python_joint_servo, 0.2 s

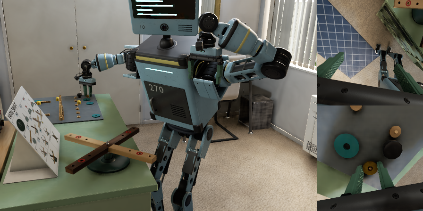R joints 119 138 -104 92 -95 79 -56, 15 -734 28, 0 -1 -100, 18 -98 1, 31. L joints 165 71 -100 118 -54 115 -126, 320 351 368, 0 -1 -100, 0 -100 1, 110. Torso joints 437. Base. Camera 1346 941 643, -75 -59 -31, -62 78 1
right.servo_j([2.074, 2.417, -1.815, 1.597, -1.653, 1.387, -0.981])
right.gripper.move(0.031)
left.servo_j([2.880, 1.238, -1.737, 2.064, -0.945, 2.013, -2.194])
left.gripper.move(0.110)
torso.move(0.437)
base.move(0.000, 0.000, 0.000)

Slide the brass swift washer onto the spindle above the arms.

right.servo_j([2.068, 2.425, -1.766, 1.615, -1.648, 1.430, -0.976])
right.gripper.move(0.020)
left.servo_j([2.884, 1.237, -1.734, 2.062, -0.943, 2.016, -2.194])
torso.move(0.436)
